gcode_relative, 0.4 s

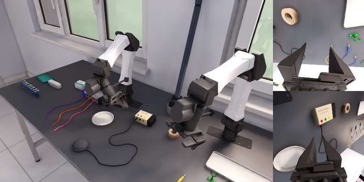R 211 -207 93, -1 57 -82, 10 82 56, 25. L 291 156 104, 9 -20 -98, 54 83 -12, 75. Camera 857 263 663, -73 -45 -51, -52 85 -1

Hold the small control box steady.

T1 G91 G1 X-7.0 Y9.8 Z-0.2 A4.0 B-1.2 C-0.1 S24.7
T2 G91 G1 X-38.9 Y-54.4 Z-10.1 A-3.3 B-4.2 C-15.1 S75.0
